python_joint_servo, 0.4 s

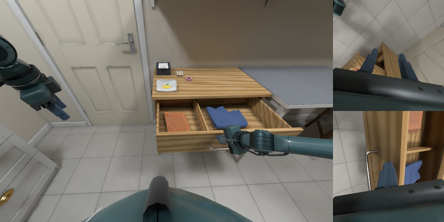R joints 85 75 -119 124 -154 38 -23, 443 -283 125, 62 17 -76, 73 21 65, 0. L joints 123 71 -108 113 97 -89 -14, 428 332 343, 20 -1 -98, 80 58 16, 49. Torso joints 296. Base. Head -3 41. Camera 111 -4 604, 75 -4 -66, -5 -100 0
right.servo_j([1.483, 1.308, -2.081, 2.163, -2.680, 0.658, -0.406])
right.gripper.move(0.000)
left.servo_j([2.140, 1.237, -1.892, 1.978, 1.697, -1.547, -0.236])
left.gripper.move(0.049)
torso.move(0.296)
base.move(0.000, 0.000, 0.000)
head.move(-0.052, 0.722)

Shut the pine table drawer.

right.servo_j([1.476, 1.194, -2.059, 1.996, -2.725, 0.580, -0.330])
left.servo_j([2.138, 1.231, -1.893, 1.970, 1.699, -1.547, -0.239])
